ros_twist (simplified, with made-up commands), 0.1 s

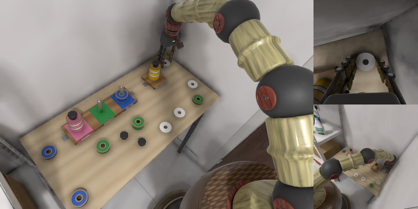R 814 -78 23, -1 1 -100, 19 -98 -1, 50. Base. Camera 113 351 793, 48 -30 -82, -37 -92 12

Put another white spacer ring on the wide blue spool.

twist: {linear: {x: 0.001, y: 0.039, z: 0.088}, angular: {x: 0.00, y: 0.00, z: 0.00}}
gripper: {position: 0.038}
cmd_vel: {linear: {x: 0.000, y: 0.000}, angular: {z: 0.00}}
